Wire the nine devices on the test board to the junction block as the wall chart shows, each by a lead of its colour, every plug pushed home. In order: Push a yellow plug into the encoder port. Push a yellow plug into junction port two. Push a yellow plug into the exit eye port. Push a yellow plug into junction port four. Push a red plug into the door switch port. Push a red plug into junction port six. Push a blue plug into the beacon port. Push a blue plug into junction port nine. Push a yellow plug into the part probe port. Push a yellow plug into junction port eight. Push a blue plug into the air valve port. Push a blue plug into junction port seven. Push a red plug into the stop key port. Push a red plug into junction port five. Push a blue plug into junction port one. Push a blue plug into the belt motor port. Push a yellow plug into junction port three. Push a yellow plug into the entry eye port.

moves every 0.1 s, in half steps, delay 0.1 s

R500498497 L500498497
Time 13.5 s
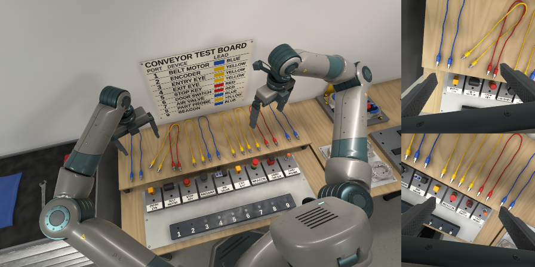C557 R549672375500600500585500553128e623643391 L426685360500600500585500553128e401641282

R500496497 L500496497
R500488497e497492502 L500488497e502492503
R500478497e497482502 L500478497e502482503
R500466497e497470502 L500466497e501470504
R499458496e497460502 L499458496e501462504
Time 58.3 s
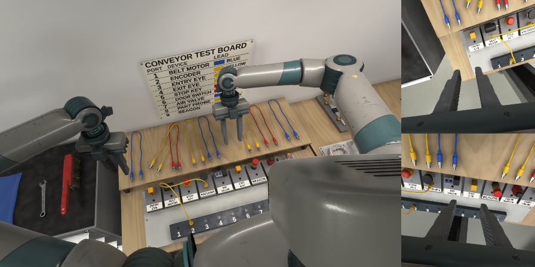C557 R515696364509592461598500521034e592621373 L418668323501599484600500504030e364585269

R436548510496500501500
R435550511496500501500
R433552513496500501500
R433552513497500500500
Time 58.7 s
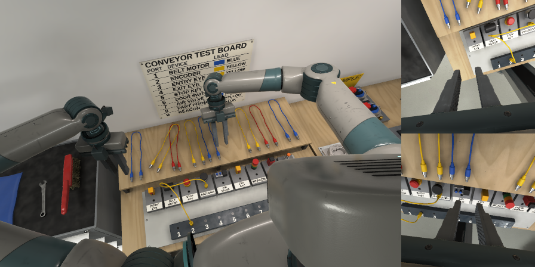C557 R505703366509590458598500522029e582626373 L418668323501599484600500504030e364585269

R433550513497500500500
R438548512497500500500
R440546512497500500500
R446542511
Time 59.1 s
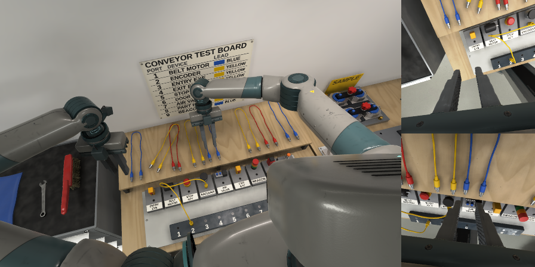C557 R492714369510589455598500522029e563634369 L418668323501599484600500504030e364585269

R452536509498500501500
R460530506
R469524505500500500500
hold
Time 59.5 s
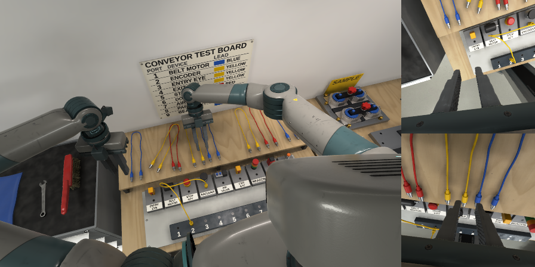C557 R484719371510588453598500522029e551637364 L418668323501599484600500504030e364585269

hold
R502500499
hold
hold
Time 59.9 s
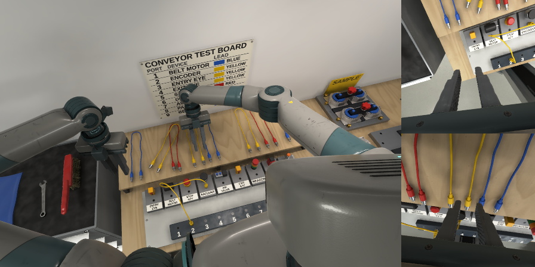C557 R483720371510588454598500522029e549638364 L418668323501599484600500504030e364585269

R506504484493500500493
R509512471486500498500
R511522460481500497500
R511528460481502497500
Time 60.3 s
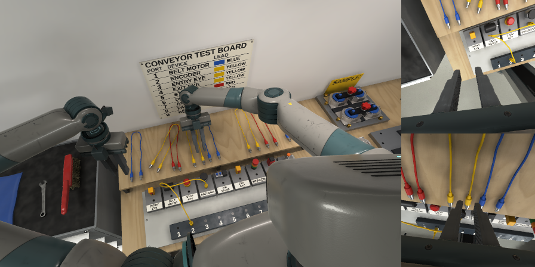C557 R483722368511586450598500522022e549639363 L418668323501599484600500504030e364585269

R511536463483502497500
R511540470488500496500
R509534481
R505524489497500500500
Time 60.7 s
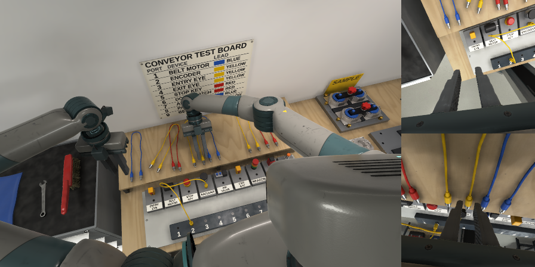C557 R485729363512580441598501521022e545645359 L418668323501599484600500504030e364585269

hold
R503504498500500500500
hold
R503498498500500500478
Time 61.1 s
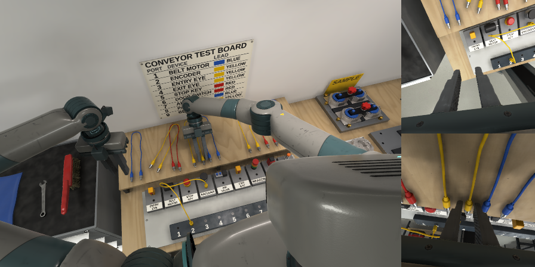C557 R485731362512579440598501521022e543647357 L418668323501599484600500504030e364585269

hold
hold
hold
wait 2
R508480501511496502500e518478522
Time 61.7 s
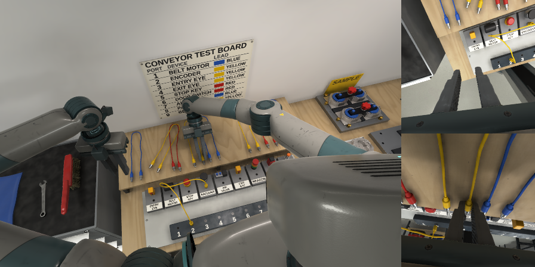C557 R485731362512579440598501521013e543647357 L418668323501599484600500504030e364585269

R513462505522490504500
R524442513532484507500
R534436513535482512500
R545436512538482512500
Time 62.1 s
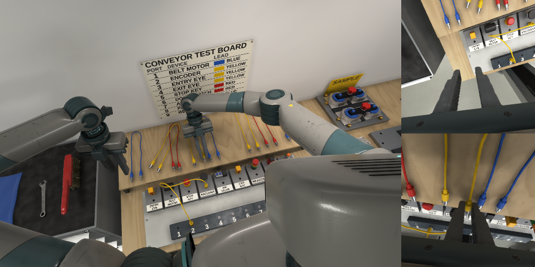C557 R487725364514587453596499527013e551642363 L418668323501599484600500504030e364585269

R552440508539480514500
R557446502538480515500
R559452498539480517500
R561460494537482518500e594448520
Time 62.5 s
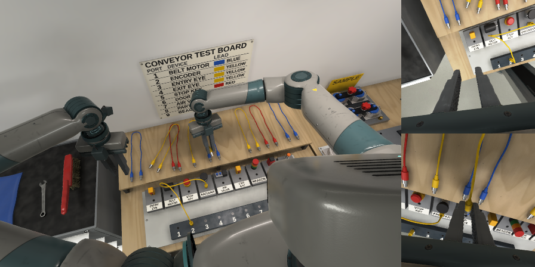C557 R495715366510597477592500539013e569631371 L418668323501599484600500504030e364585269

R562464491537482518500e594458512
R559470486535480519500e588466507
R556476483537480521500
R551480482537480521500
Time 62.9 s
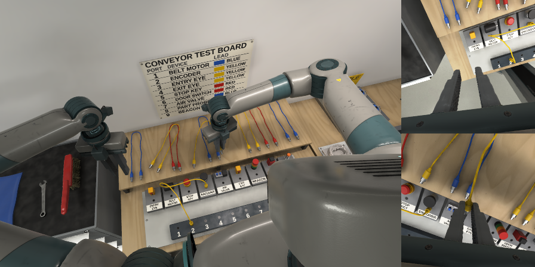C557 R507709364498600504586500550013e590622373 L418668323501599484600500504030e364585269

R547486477536480524500
R543492475534480525500
R541498471534480525500
R539504468533482526500
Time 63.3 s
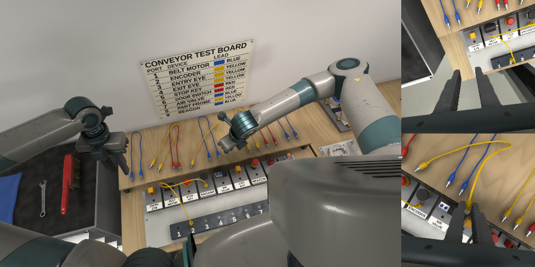C557 R514707360482595524580500560013e605624371 L418668323501599484600500504030e364585269

R538510466534482528500
R535520463533480530500
R533530460532480531500
R532540455532480531500e597584432
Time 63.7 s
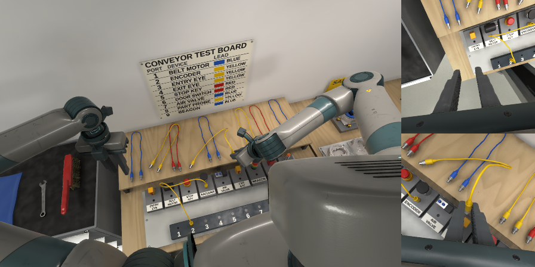C557 R520710355465586537573500568013e616632366 L418668323501599484600500504030e364585269

R530552452530482533500e598588420
R531570449529484531500e592590409
R531588449524484527500e584586404
R525598456520486522500e563576415
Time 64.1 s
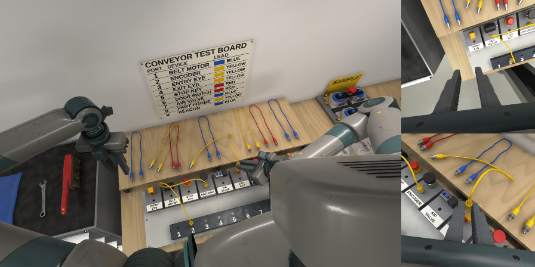C557 R525720347447571547566500575013e632647353 L418668323501599484600500504030e364585269

R519594467514490517500e542562431
R511564480510494510500e521540456
R506532491
hold
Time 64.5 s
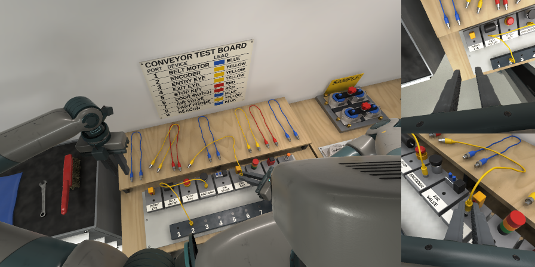C557 R527734342437561549561500579013e641659340 L418668323501599484600500504030e364585269

hold
hold
hold
hold
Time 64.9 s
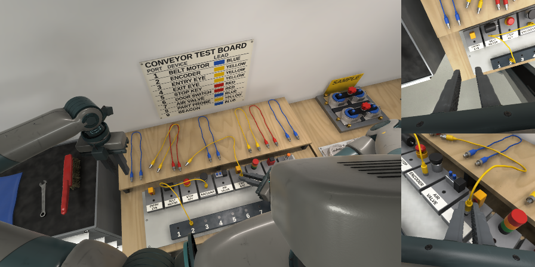C557 R528735342437561549561499579013e641659339 L418668323501599484600500504030e364585269

hold
hold
hold
hold
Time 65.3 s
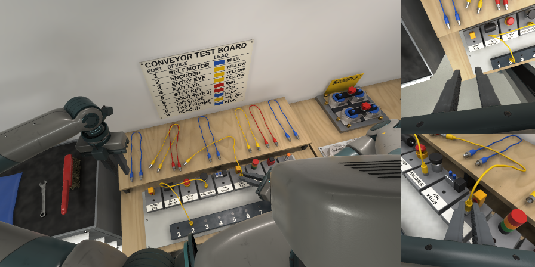C557 R528735342437561549561499579013e641659339 L418668323501599484600500504030e364585269

hold
hold
hold
hold
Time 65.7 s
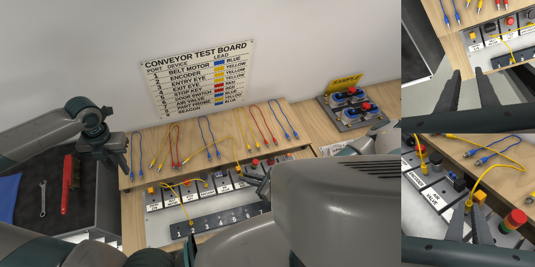C557 R528735342437561549561499579013e641659339 L418668323501599484600500504030e364585269

R502502499
R499506498498500501500
R499510498
R499512498
